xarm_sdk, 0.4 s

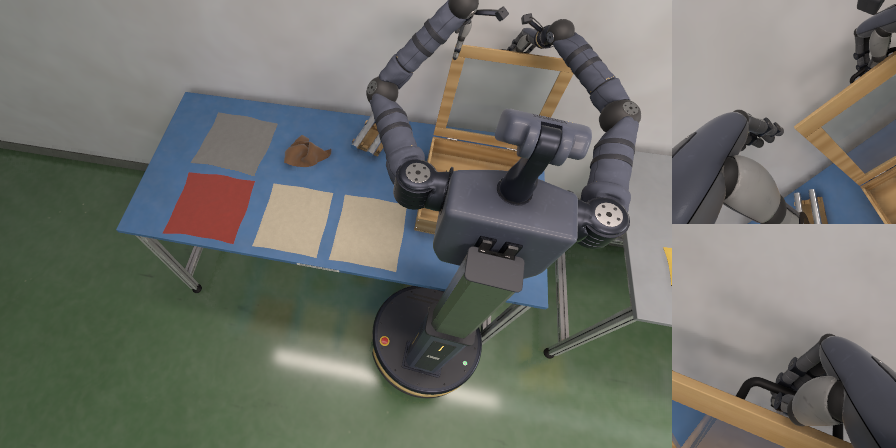R 741 12 1321, -4 41 -91, 100 3 -3, 0, tips 15 43 124, 21 53 125, 5 48 124, -12 47 121, -28 51 108. L 578 196 1461, 0 0 -100, -100 0 0, 96, tips 15 12 123, 21 -106 124, 4 -106 125, -13 -107 122, -28 -104 102. Base. Camera -558 229 2341, 44 16 -88, 27 -96 -4
right.set_servo_cartesian([740.6, 11.7, 1320.5, -178.1, -24.3, 90.8])
right.set_gripper_position(0)
right.move_thumb(15.2, 43.3, 124.3)
right.move_index(20.7, 52.7, 125.5)
right.move_middle(4.6, 47.6, 124.1)
right.move_ring(-12.2, 47.3, 120.5)
right.move_little(-27.7, 50.8, 108.4)
left.set_servo_cartesian([578.1, 195.6, 1461.2, -180.0, 0.0, -90.0])
left.set_gripper_position(850)
left.move_thumb(15.0, 12.0, 123.1)
left.move_index(21.1, -105.6, 124.2)
left.move_middle(4.0, -106.2, 125.3)
left.move_ring(-12.6, -106.9, 121.5)
left.move_little(-28.1, -104.4, 102.2)
base.move(0.0, 0.0, 0.0)

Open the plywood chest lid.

right.set_servo_cartesian([752.6, 10.9, 1316.3, -179.2, -24.7, 91.2])
right.move_thumb(18.1, 64.6, 115.1)
right.move_index(19.9, 39.8, 120.3)
right.move_middle(4.7, 44.8, 122.6)
right.move_ring(-11.6, 46.5, 119.9)
right.move_little(-27.7, 50.6, 108.3)
left.set_servo_cartesian([578.8, 195.4, 1461.1, -180.0, 0.0, -90.0])
base.move(0.2, 0.0, 0.0)
